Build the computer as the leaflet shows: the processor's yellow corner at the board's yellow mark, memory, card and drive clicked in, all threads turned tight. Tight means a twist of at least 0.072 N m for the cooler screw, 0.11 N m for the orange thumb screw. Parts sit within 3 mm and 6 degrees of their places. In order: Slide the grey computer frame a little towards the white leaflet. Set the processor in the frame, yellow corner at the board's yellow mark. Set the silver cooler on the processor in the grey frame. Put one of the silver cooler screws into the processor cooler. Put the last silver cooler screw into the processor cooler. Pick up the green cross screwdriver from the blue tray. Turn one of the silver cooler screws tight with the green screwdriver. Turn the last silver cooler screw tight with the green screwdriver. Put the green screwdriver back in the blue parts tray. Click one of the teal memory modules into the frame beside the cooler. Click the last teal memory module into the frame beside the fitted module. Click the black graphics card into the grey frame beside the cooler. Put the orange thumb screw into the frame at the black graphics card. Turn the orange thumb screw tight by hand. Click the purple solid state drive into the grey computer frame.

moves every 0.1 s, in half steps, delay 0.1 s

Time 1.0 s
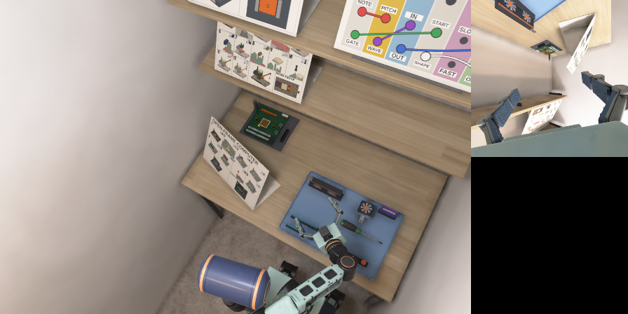C564 R500866352468541586413523457138e451811247

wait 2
R500504500500496494500
R498510501500492485500
R496518501499486477500
R494522502500480468500
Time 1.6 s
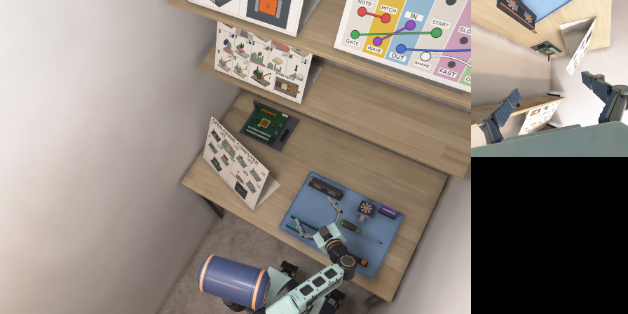C564 R500867352468542585416528454138e452811247

R496528501500474460500e523494499
R496534501500466454500e529494497
R498538501500460448500e530494503
R501544502502454441500e530492507
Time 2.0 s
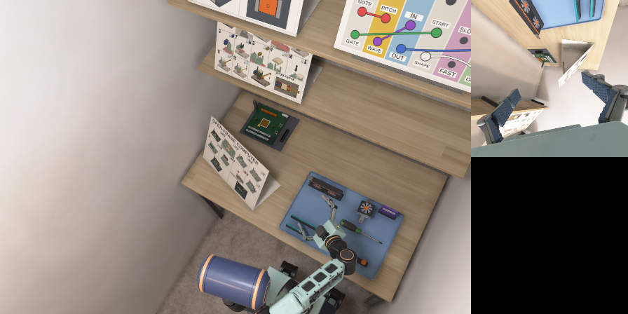C564 R499873353465552578438550439138e456810247

R504548501502448434500e531490513
R516556505498438427500e538486526
R538566513492430421500e549482549
R565572528482434424500e553482575
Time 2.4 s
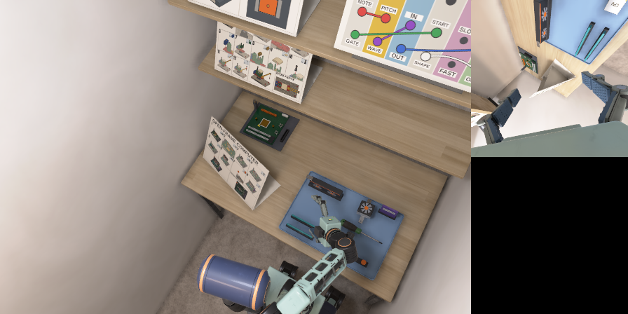C564 R501883353466569564498567426138e464807251

R584566541475452434500
R589554549474470450500
R586544554477482461500
R582542560480488464500
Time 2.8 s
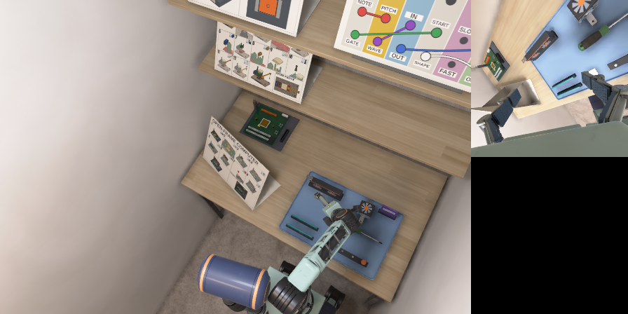C564 R517897361483591539556541428138e475804270

R572538561486490469500
R564534564491490471500
R555530560492490475500e534514563
R545526555496492480500e533514550
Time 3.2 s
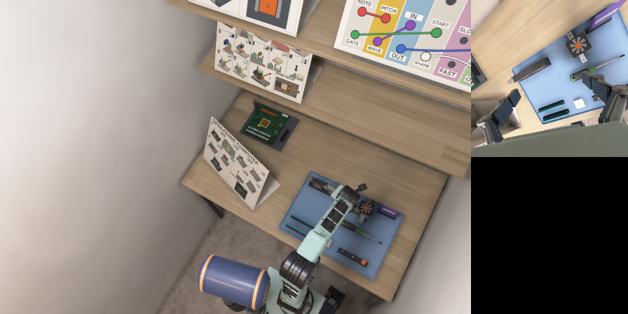C564 R533906375502596527571517432138e484806289

R538524549499494484500e526514542
R527518538498494488500e517512533
R517512526499496492500e511510522
R509508516501498496500e506504511
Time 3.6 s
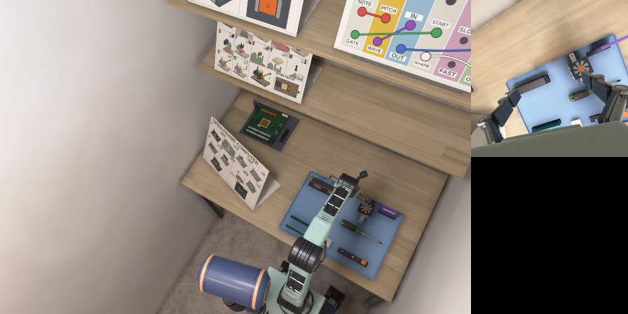C564 R541912386512596524577506436138e491809299

R504502505501500497500e503500501
hold
R500500500
hold
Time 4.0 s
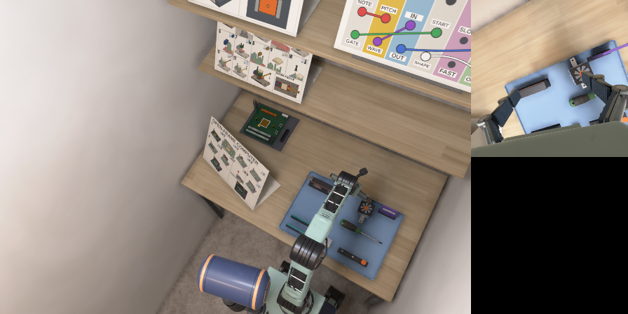C564 R542912388514596524578504437138e492810301

hold
B500501500
B501504500
B502507500
B502510500
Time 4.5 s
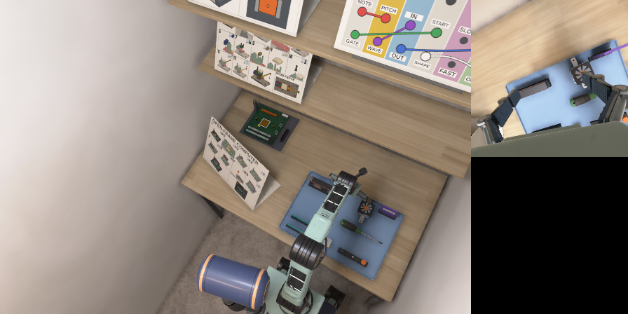C564 R541912389514596524578504437138e491810301

B503513499
B504516499
B504519500
B505522500
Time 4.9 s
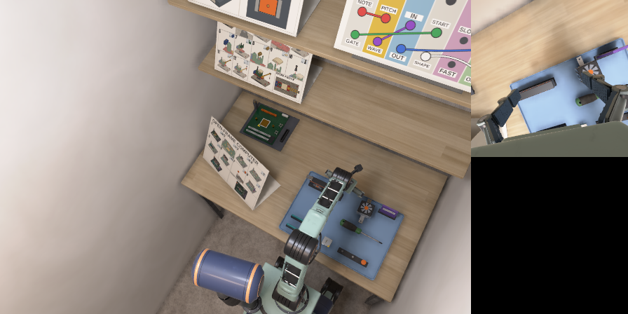C564 R537913393514596524578504437138e487810305

B505524499
B506526499
B506528499
B507530499
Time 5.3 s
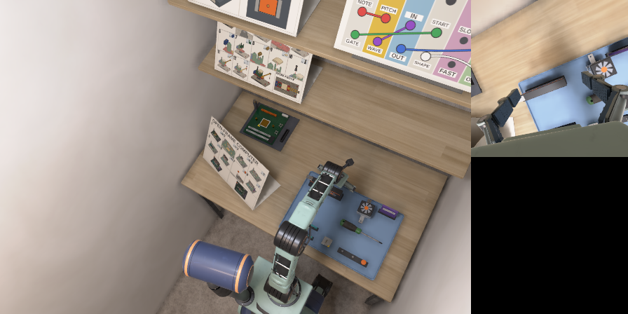C564 R529912400514596524577504437138e479810312

B507532499
B508534499
B508535499
B508537499
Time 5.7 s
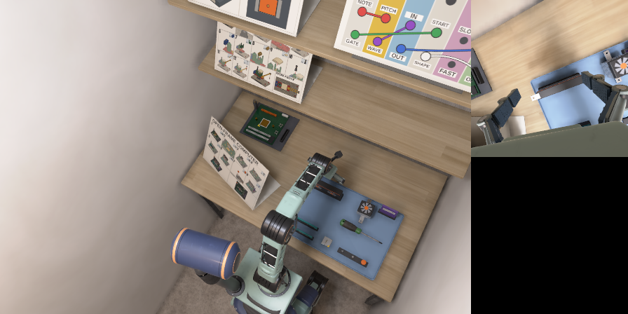C564 R519912410514596524577504437138e469810322

B508537499
B509538499
B509539499
B509539499
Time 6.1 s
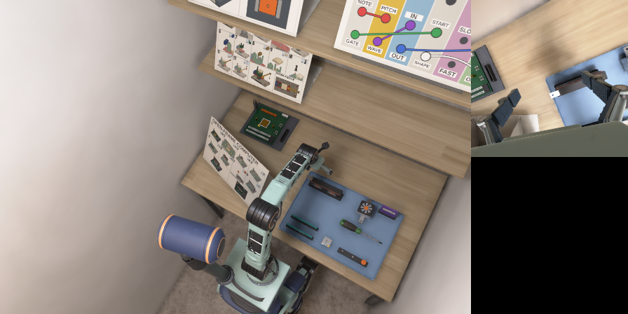C564 R507913422514596524577504436138e457810334

B509539499
B509538499
B509538499
B508537499
